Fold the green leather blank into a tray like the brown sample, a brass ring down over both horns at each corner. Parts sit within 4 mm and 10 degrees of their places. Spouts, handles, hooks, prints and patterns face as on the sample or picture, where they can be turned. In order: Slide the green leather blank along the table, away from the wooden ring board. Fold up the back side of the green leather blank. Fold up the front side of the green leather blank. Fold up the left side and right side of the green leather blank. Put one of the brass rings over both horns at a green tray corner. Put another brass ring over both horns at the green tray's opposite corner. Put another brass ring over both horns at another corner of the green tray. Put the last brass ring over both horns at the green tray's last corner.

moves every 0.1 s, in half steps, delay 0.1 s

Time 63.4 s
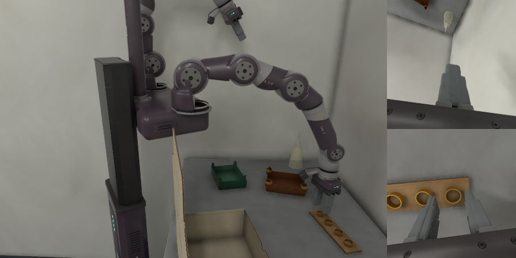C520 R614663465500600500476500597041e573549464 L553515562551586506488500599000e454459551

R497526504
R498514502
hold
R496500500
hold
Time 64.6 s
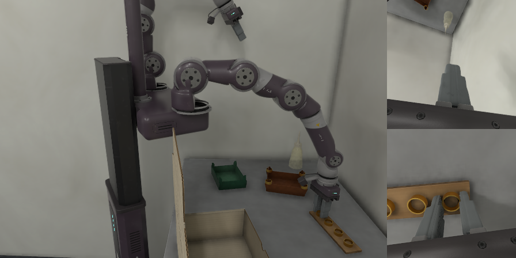C520 R614667465500600500476500597027e573554464 L553515562551586506488500599000e454459551

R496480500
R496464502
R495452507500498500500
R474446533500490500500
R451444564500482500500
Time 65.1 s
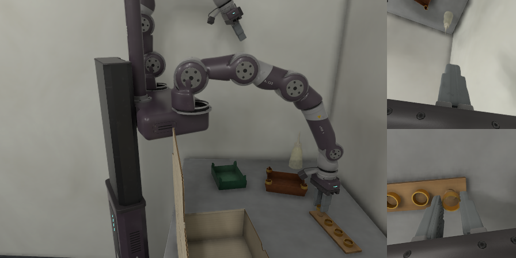C520 R611657469500600500472500596028e574543466 L553515562551586506488500599000e454459551

R436448584500476500500
R430454591500474502500
R429468593500472502500
R427478593500472502500
R427488595500470502500
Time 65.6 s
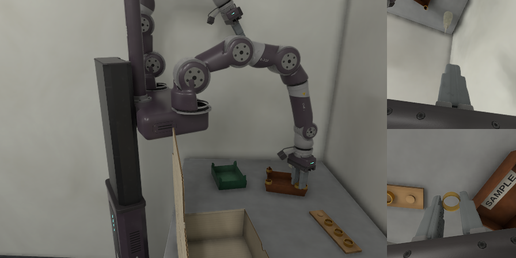C520 R593648492501600499450501587027e569526483 L553515562551586506488500599000e454459551

R427492597502466502500
R425496598502466500500
R425500598500464500500
R425500598500464502500
R425500598502464502500
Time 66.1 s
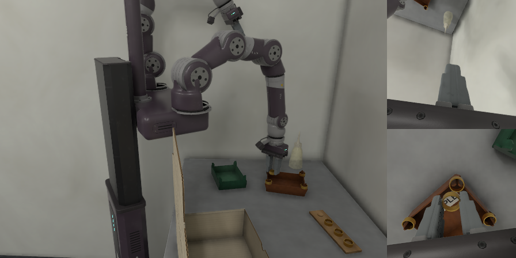C520 R576648515500600499428501569027e559523504 L553515562551586506488500599000e454459551

R427502595502464502500
R429502593502464500500
R432504591500466500500
R434504587500468502500
R436506584502468502500
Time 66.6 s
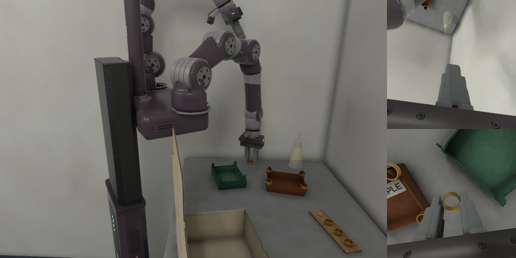C520 R557649540500600499409501542027e545525521 L553515563551586506488500599000e454459551

R437506582502470502500
R448506569502476500500
R462504551502482500500
R479502527
hold
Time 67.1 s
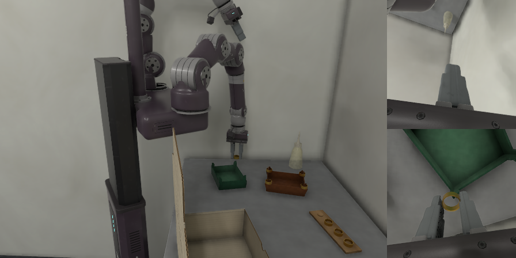C520 R547650553500600500404500527027e535528530 L553515563551586506488500599000e455459551

hold
R500498498
hold
hold
hold
R498498496
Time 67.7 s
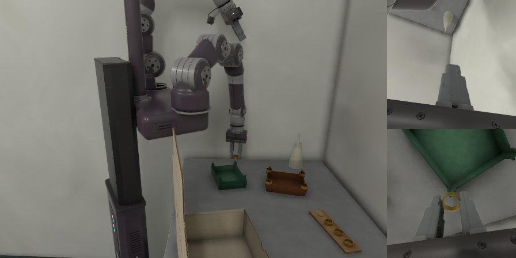C520 R547650553500600500404500527027e535528530 L553515563551586506488500599000e454459551

hold
hold
hold
R500506500
R500514502
R500520502
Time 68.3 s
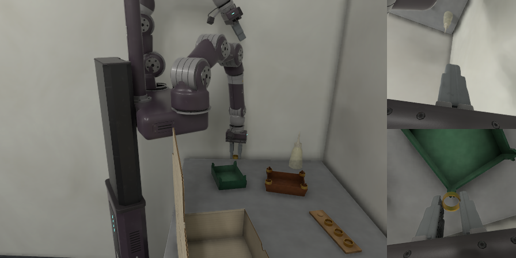C520 R547651553500600500404500527027e535529530 L553515563551586506488500599000e455459551

R500524500
R498524500
R498522498
R498520498
R498518498
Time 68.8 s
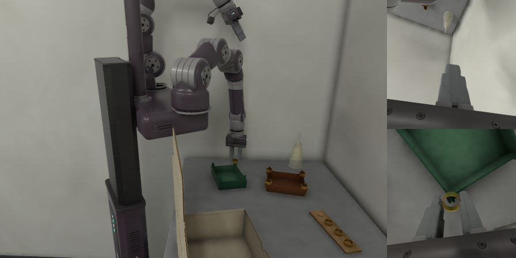C520 R547657554500600500404500527027e535535531 L553515563551586506488500599000e454459551

R498514498
R500510498
hold
R500504498
hold
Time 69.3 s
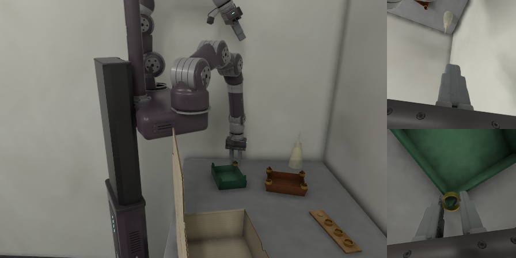C520 R547660554500600500404500527027e535537531 L553515562551586506488500599000e455459551

hold
R500502498500500500515
R500498498
R500488498
R498474496
R498464498
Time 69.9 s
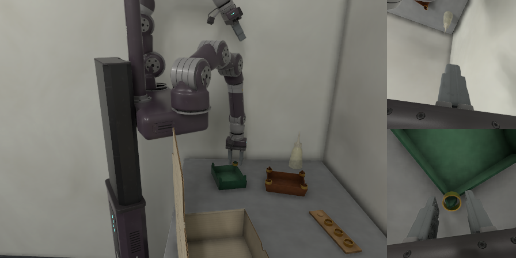C520 R547659554500600500404500527042e535535531 L553515563551586506488500599000e455459551

R501460492
R525464459500512500500
R549474422500524500500
R563482402500530500500
R566484397500532498500
